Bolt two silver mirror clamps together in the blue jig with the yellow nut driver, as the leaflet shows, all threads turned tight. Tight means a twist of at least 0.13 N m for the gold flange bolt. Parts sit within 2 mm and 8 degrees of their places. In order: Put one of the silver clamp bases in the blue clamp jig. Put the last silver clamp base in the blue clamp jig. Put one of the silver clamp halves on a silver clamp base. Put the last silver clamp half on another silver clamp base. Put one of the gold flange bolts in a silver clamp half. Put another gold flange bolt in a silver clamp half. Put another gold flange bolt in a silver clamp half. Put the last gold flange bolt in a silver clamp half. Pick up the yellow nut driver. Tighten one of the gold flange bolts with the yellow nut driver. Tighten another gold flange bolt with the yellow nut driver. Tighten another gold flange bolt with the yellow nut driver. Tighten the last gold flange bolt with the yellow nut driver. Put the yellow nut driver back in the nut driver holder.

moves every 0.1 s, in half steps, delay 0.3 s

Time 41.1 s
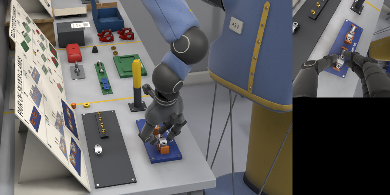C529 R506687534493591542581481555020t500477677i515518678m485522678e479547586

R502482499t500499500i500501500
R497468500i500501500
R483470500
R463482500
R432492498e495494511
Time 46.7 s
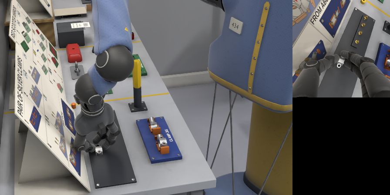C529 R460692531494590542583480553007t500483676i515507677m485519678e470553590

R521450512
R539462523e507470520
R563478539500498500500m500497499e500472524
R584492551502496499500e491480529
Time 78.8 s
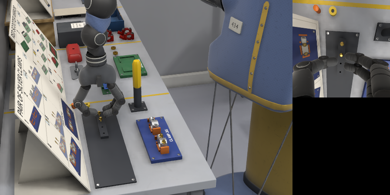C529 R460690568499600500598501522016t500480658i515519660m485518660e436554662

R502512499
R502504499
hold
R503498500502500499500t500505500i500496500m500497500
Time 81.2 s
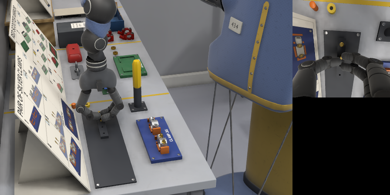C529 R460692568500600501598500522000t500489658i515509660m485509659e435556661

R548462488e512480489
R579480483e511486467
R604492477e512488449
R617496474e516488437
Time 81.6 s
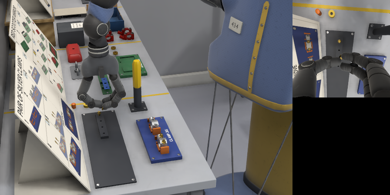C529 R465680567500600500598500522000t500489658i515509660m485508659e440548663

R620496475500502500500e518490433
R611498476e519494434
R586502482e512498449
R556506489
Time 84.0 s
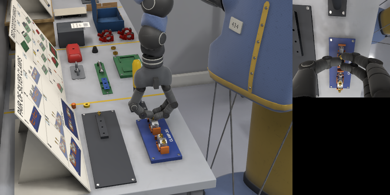C529 R501687559500600500598500521000t500489658i515509660m485508659e445548636

Rt500496500i500504500m500504500
Rt500495500i500505500m500505500
Rt500496500i500506500m500505501
Ri500504500m500504501
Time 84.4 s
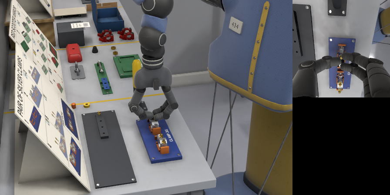C529 R501688559500600500598500521000t500487658i515510660m485509659e445549636

Ri500502500m500503501
hold
hold
hold
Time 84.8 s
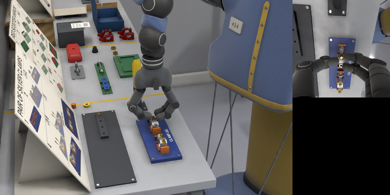C529 R501688559500600500598500521010t500483658i515516660m485515660e445549636

R502484499t500497500i500502499m500503500
R498474501e504484519
R480476510i500502500e499486533
R458486520
R428494530
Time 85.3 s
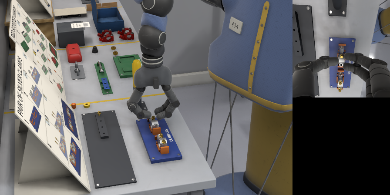C529 R500685559500600500598500521014t500481658i515517660m485517660e446547638

R405498539e473514586
R391498544e475514592
R391496547e480514591
R398498544501498502500e483516582
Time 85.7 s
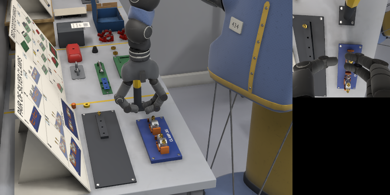C529 R489684564500600500598500521016t500480658i515518660m485518660e443547647

R409502538e485518565
R434508525e487516544
R462512515e491514521
R485516506e492514506
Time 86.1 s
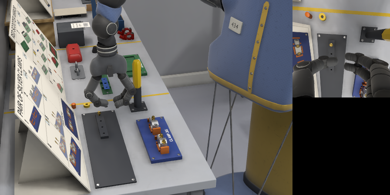C529 R466684573501600500597499522016t500480658i515518660m485518660e438550666

R498516501e493512497
R503512500e495510496
R503506500e494508502
R503502500e496506501
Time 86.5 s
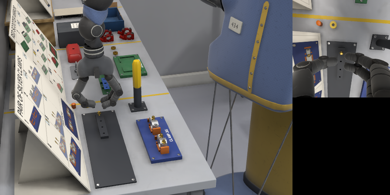C529 R458687576500600500597500522016t500480658i515518660m485518660e436553672

Re497504502
hold
hold
hold
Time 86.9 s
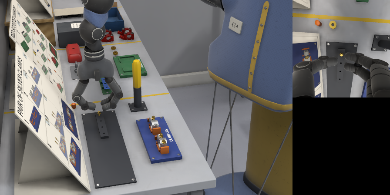C529 R458689576500600500598500522016t500480658i515518660m485518660e436554672

R503502498
R503508498
R503518500
R504524502e481536504
R506522501e476546508
R503514500e480540507
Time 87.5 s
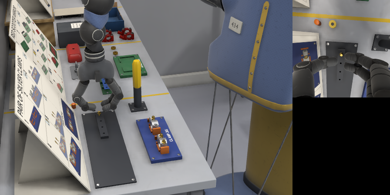C529 R458690576500600500597500522016t500480658i515518660m485518660e435555670

Re489522505
R503500500
hold
Rt500505500i500496500m500496500
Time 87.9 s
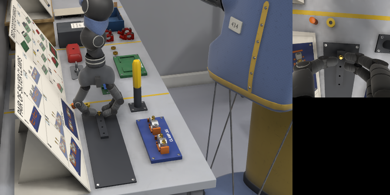C529 R458695576500600500597500522016t500480658i515518660m485518660e432562671

Rt500506500i500495500m500495500
Ri500495500
Rt500504500i500495500m500495500
Rt500503500i500495500m500495500
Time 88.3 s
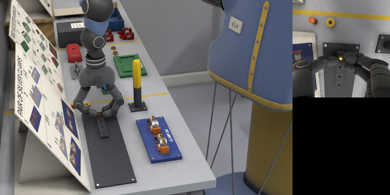C529 R458695576500600500597500522015t500480658i515518660m485518660e431562671

Rt500503500i500495500m500495500
Rt500498500i500500499m500495500
Rt500500499i500499499m500500499
Rt500502498i500498498m500500499
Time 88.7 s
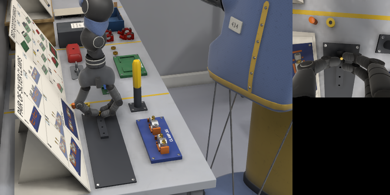C529 R458695576500600500597500522003t500486658i515512660m485512660e431562671

hold
Ri500497499
hold
Rt500501500m500499500
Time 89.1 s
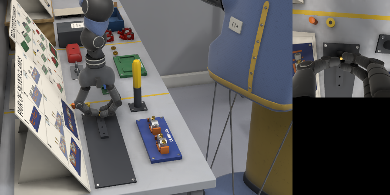C529 R458695576500600500597500522001t500487658i515511660m485509659e431562671

hold
hold
R502490499
R502480499
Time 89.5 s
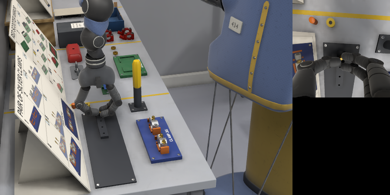C529 R458695576500600500597500522000t500487657i515510659m485509659e432562671

R504462499t500502500
R504448499e511474519
R508442497i500498499e513470518
R516446491500500500500i500497499m500499500e514474505
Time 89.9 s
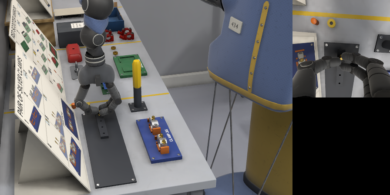C529 R458691576500600500597500522000t500488658i515510659m485508659e432560672

R536462479e512478482
R561476465e510482456
R585488451e510486431
R599496443t500502499e512490415
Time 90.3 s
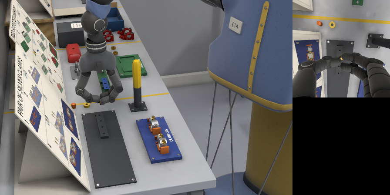C529 R462681574500600499598500522000t500488658i515509659m485508659e436554672

R605498441e515492408
R607498440i500497499e518494405
R602498443e520496409
R593500448e522498418
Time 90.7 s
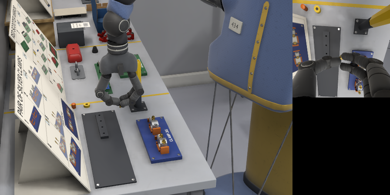C529 R481679563499600500598501522000t500489658i515509660m485507659e440550654

R571500461499502498500m500499500e515502439
R547504476e507508463
R523508488e498510484
R509510496
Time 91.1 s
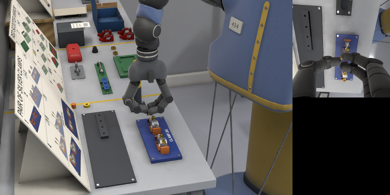C529 R500680553499600500598501522000t500489658i515509660m485507659e445548635

R502506499
hold
R503498500
hold
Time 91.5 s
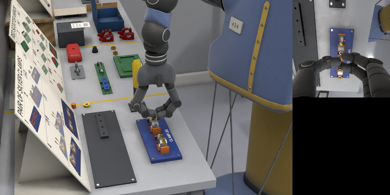C529 R503682551500600499598500521000t500489658i515509660m485506659e446549632

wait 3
R498506501
R497512502
R496514501
R497514500
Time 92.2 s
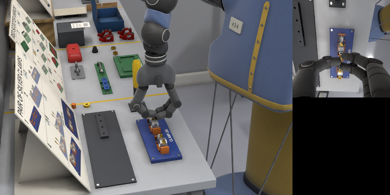C529 R503682551500600499598500521000t500489658i515509660m485506659e446549632

R500514500
R503512500
R504508499
R503508500t500501500
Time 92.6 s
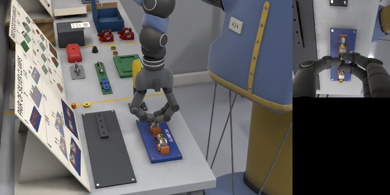C529 R502685551500600499598500521000t500489658i515509660m485506659e444552632

Ri500500501
Rt500499500i500502501m500501500
Rt500498500i500503501m500503500
Rt500496500i500505501m500504500
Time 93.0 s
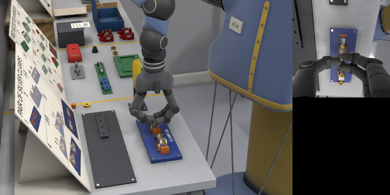C529 R502687552500600499598500521000t500488658i515508658m485506659e444553631

Rt500495500i500506501m500505500
Rt500494501i500507501m500507500
R504498499i500505501m500506501
Rt500499501i500502501
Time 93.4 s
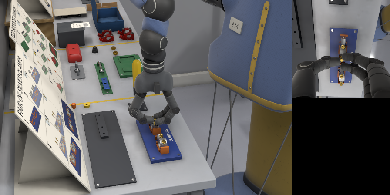C529 R502687552500600499598500521003t500485657i515512659m485510659e444554631

hold
hold
hold
hold
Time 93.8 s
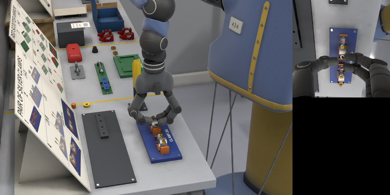C529 R502687552500600499598500521012t500482658i515516660m485515660e444554631

hold
hold
hold
hold
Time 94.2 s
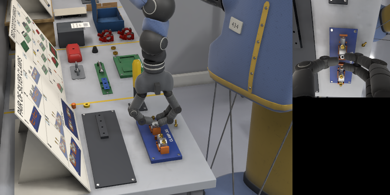C529 R502687552500600499598500521011t500482658i515516660m485516660e444554631

hold
hold
hold
hold
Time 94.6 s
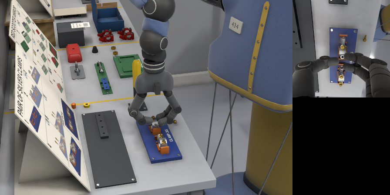C529 R502687552500600499598500521011t500482658i515516660m485516660e444554631

R503496500i500501500m500501500
R503486500t500499500m500502500
R504476502500498500500
R509474509501494502500i500501500
R515478517501488502500
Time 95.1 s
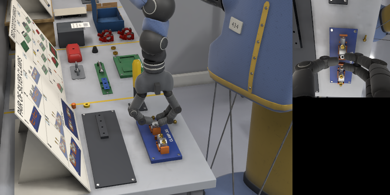C529 R502687552500600499598500521011t500482658i515516660m485516660e444553631

R527488530501480504500e510478507
R536494543500474507500e514476502
R542498551499470508500e511480502
R543500553500468507500e510484500
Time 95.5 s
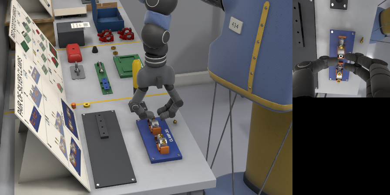C529 R503683554499600500597501526013t500482658i515517660m485517660e445550633

R540510552500468507500e510492493
R538522549500468507500e505502484
R531534539501476504500e502514476
R524542527501484504500
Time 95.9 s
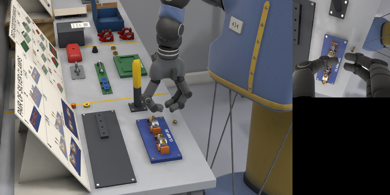C529 R511682564494600498589506546013t500482658i515517660m485517660e448545633

R512536513501492502500
R505522504
R503508500500500500500
hold
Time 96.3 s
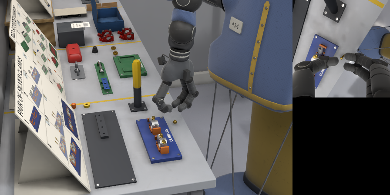C529 R517690573490599496578510562013t500482658i515517660m485517660e450546627

hold
hold
hold
hold
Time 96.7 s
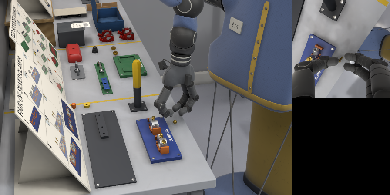C529 R517693573490599496577510562014t500482658i515517660m485518660e449549625

hold
R502504499500498500500
R502510499500494500500
R502514499
R502514499501496502500
R502514499
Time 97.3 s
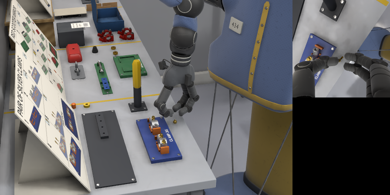C529 R517693573490599496577510563014t500482658i515517660m485518660e449549625

R502514499
R502512499
R503506500
R503502500t500499501
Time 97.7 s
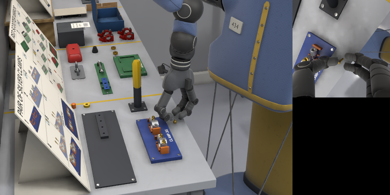C529 R517697573490599497575510565014t500482658i515517660m485518660e448553622

hold
hold
Rt500504501i500495500m500495500
hold
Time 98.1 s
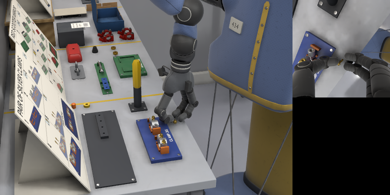C529 R517698573489599496575511565013t500482658i515517660m485518660e448553621

Rt500504501i500495500
Rt500503501i500495500m500495500
Rt500503501i500495500m500495500
Rt500503500i500495500
Rt500504500i500496500m500496500
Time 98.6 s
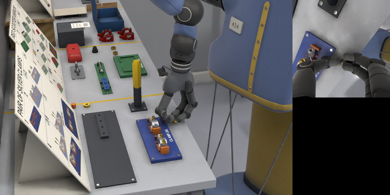C529 R517698573489599496575511565004t500486658i515513660m485513660e448554621

Rt500501500i500499500m500499500
Rt500503499i500498499m500498499
Rt500503498i500498499m500498499
hold
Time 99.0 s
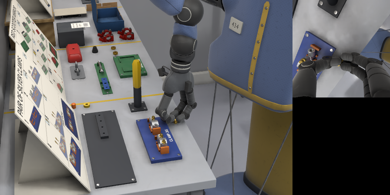C529 R517698573489599496575511565000t500489659i515507660m485508660e448554621

hold
R503498500i500499499
R503494500
R503486500
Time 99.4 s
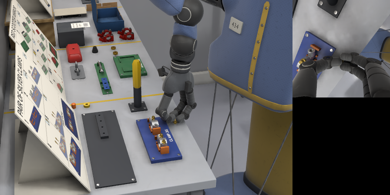C529 R517698573489599496575510565000t500491658i515506660m485507659e448554621

R502482499
R503484500
R503490500
R502494499
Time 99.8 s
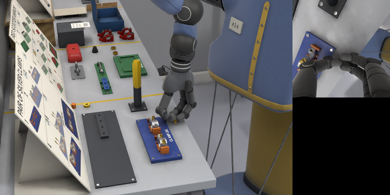C529 R517697573490599496575510565000t500491658i515506659m485507659e448553622

hold
hold
hold
R504492499e500494507
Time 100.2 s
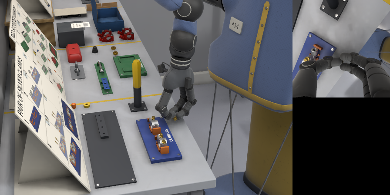C529 R517695573490599496575510565000t500491658i515506659m485507659e448551624

R504484499e501488512
R503472500e502482520
R503462500e503476528
R502456499e503472532
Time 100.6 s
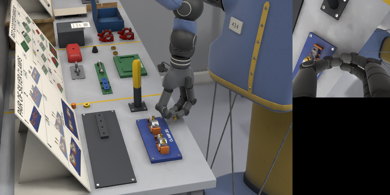C529 R517694573490599496575510565000t500491658i515506659m485507659e449550624

R500454497500502500500e505472534
R497460492500508500500e504476529
R491470487498514501500m500498499
R482482478498520501500
